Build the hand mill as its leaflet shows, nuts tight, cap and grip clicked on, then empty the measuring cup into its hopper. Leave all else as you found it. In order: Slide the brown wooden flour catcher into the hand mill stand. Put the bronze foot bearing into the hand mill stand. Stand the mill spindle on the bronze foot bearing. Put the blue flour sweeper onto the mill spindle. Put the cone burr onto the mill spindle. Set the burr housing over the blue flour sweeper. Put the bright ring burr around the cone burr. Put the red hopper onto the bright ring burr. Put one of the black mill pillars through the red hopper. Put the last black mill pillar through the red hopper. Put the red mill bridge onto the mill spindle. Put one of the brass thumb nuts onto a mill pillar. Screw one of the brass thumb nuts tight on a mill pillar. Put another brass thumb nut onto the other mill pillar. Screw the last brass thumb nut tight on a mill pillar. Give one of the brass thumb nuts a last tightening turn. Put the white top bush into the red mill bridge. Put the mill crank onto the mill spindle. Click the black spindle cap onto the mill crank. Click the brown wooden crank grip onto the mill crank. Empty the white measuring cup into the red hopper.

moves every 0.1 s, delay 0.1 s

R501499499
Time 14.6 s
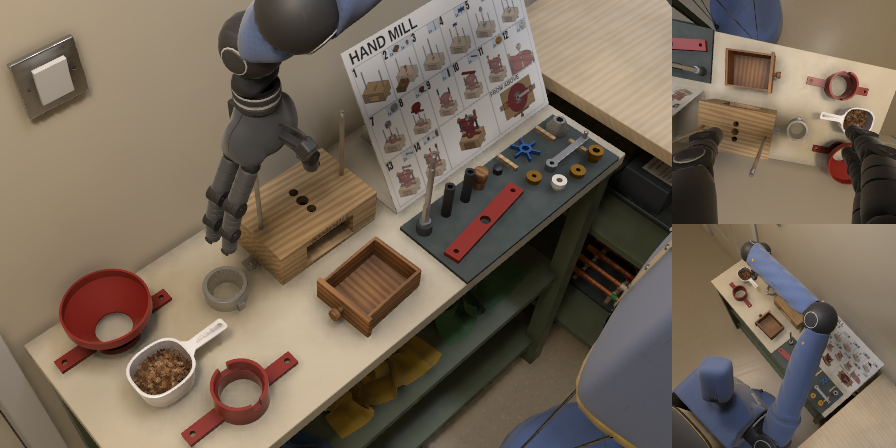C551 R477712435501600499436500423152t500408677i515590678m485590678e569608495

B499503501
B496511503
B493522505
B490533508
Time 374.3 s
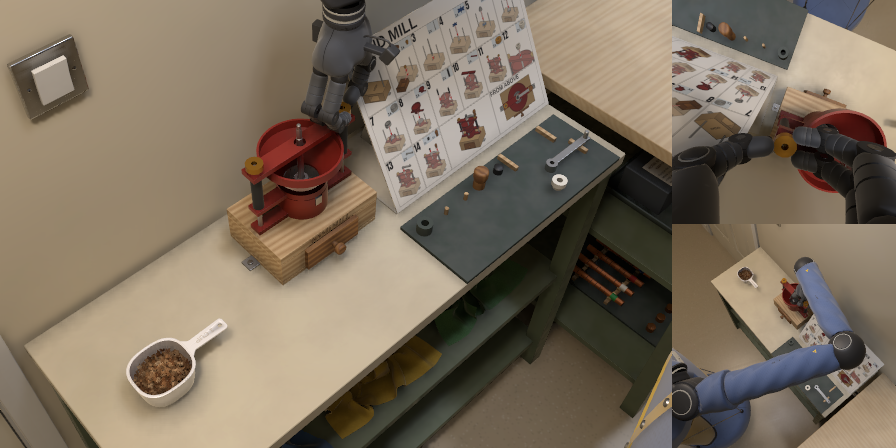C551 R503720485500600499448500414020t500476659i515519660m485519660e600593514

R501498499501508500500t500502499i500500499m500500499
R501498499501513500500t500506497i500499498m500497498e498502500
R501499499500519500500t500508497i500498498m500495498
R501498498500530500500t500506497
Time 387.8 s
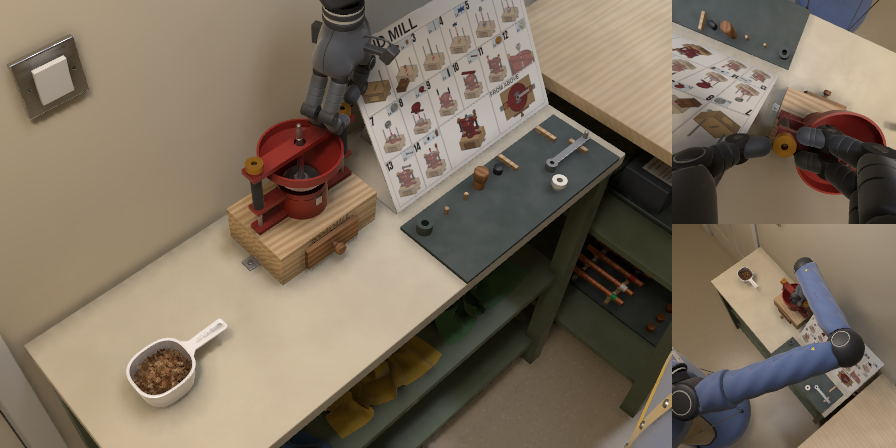C551 R503720485500600499451500413026t500475658i515523660m485523660e599591512

R501498498500505500500t500498500i500495500m500496500
R501499498500506500500i500495500m500496500
R501499498500509500500i500501500m500496501
R501499499500514500500t500503499i500499499m500499500
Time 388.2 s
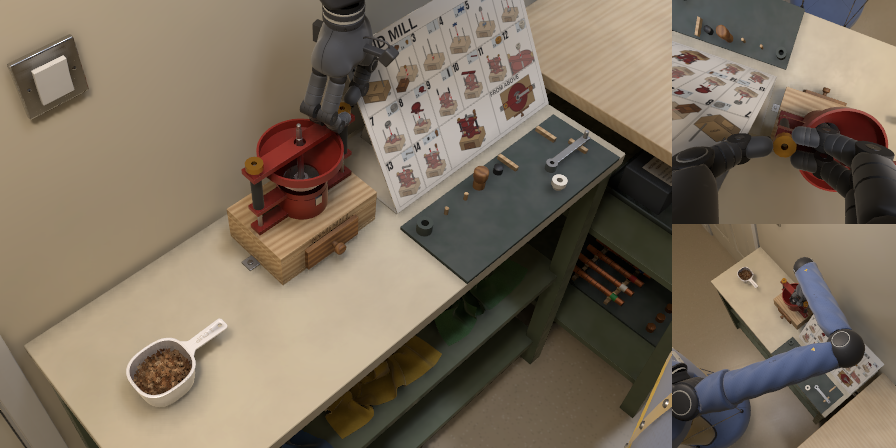C551 R503720485500600500445500417020t500475659i515518660m485518660e599591513

R501499499500521500500t500507497i500497498m500498498
R501499498500532500500t500509496i500494497m500495497e501508503
R501499498500542500500t500507497
R501498497500547500500m500494497e501511504
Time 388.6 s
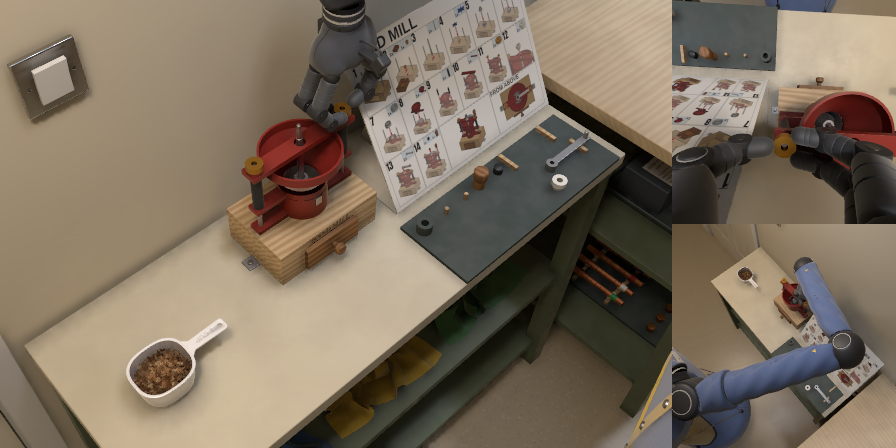C551 R503720485501600500421500439018t500478658i515517660m485518660e600593513

R501498497500549500500t500507497i500494497
R501498497501549500500t500508497i500493497m500492497e501512504
R501498497501549500500e501510503
R500498496500549501500
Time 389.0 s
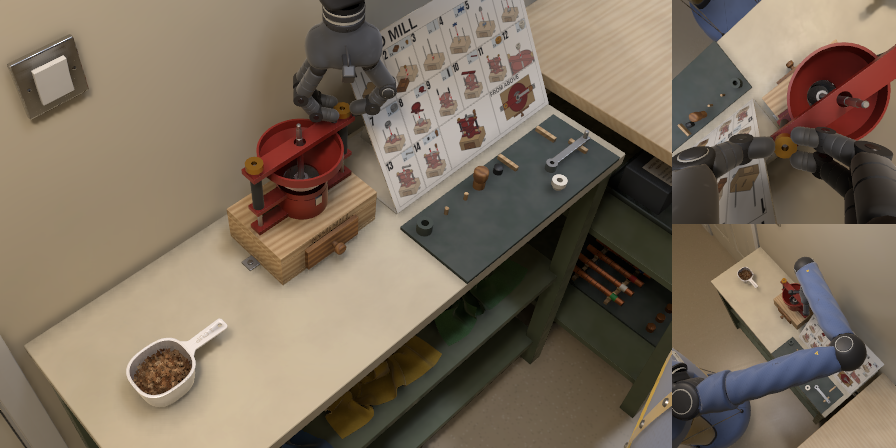C551 R503720485501600500400501506017t500479658i515517660m485518660e601598515

R500498496500549501500e501511503
R500498497500542500500e499508502
R500498497500524500500
hold
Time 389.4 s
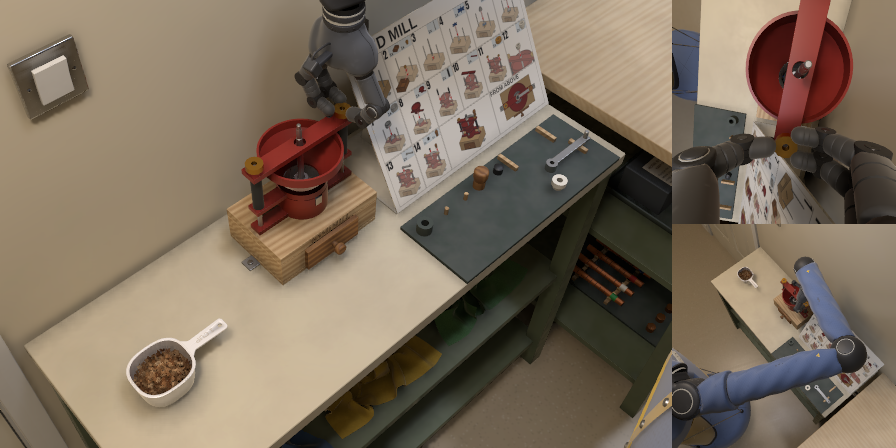C551 R503720485501600499427501569016t500479658i515517660m485519660e601601516

hold
R501498499500500500500
hold
hold
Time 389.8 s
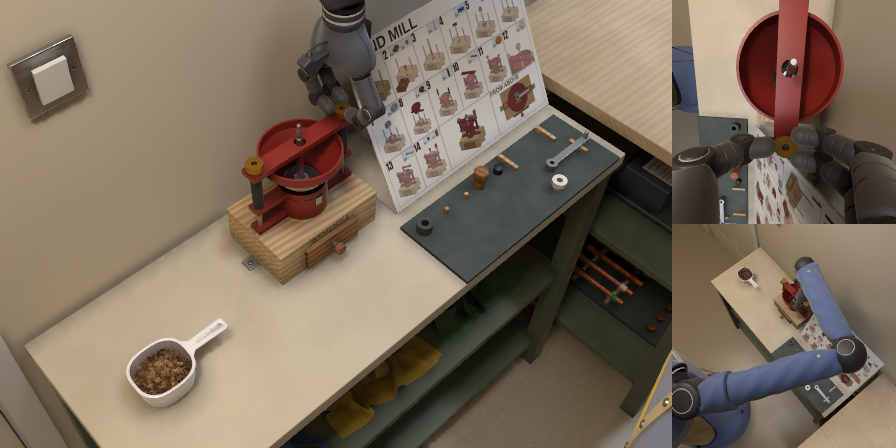C551 R503720485501600499433501574016t500479658i515517660m485518660e601601516

hold
hold
R501498499500500500500
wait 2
Ri500492496
R500498498t500504498i500495498m500495498
R500498497501498500500t500501500i500499500m500499500
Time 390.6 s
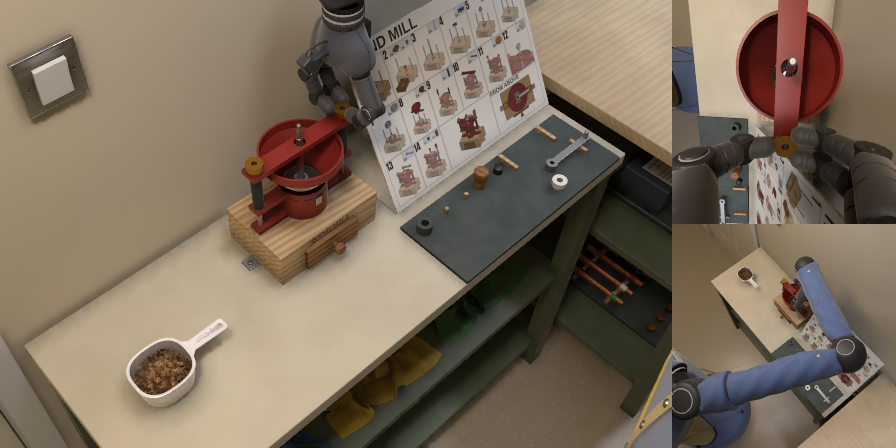C551 R503720485501600499433501574016t500479658i515517660m485518660e601601516

R501498496501496501500t500499500i500501500m500501500
R501499497501494501500t500498500i500503500m500502500
R501499498500491500500t500496499i500503499m500503499
R500499498500486500500t500496499i500503499m500503499
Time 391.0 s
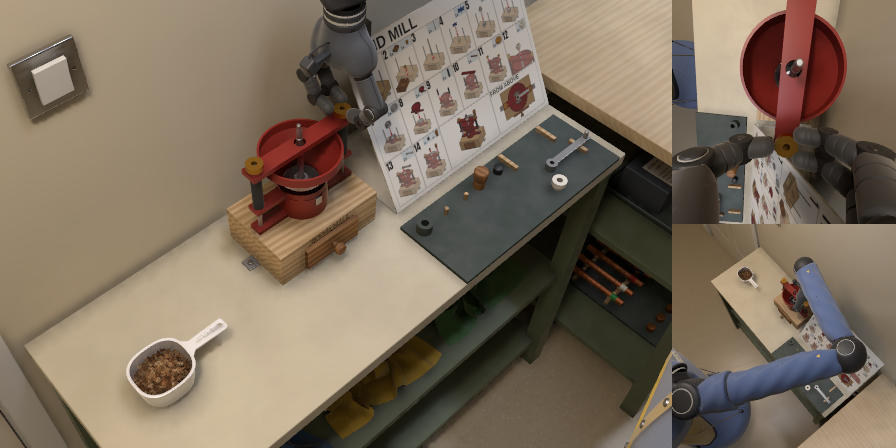C551 R503720485500600500428500569021t500477658i515520661m485521661e601601516

R500499498500477500500t500498500
R500498499500464500500m500502500e498495498
R501498500500455500500m500501500
R501498500500453500500i500502500e498491497
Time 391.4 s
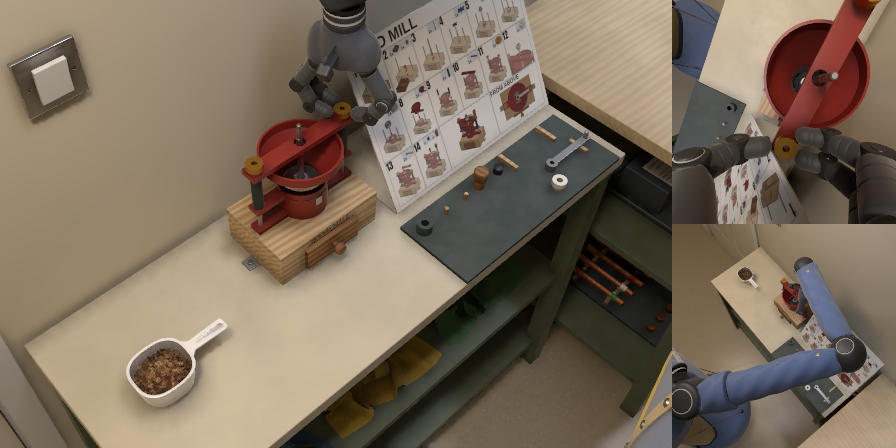C551 R503720485500600500406501533026t500474658i515522660m485524660e601600516

R501499500500452500500
R500498499500452500500e498492497
R500498500500452500500
R499498499500452500500e496492496
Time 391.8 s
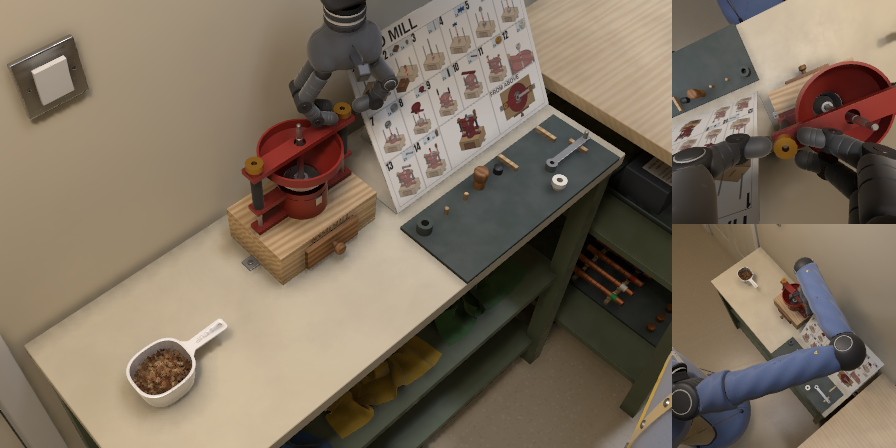C551 R503720485500600499407500463027t500474658i515524660m485524660e601596515

R500499500501452500500
R499498499501457500500e496492496
R500498499500475500500
R500498498500491500500
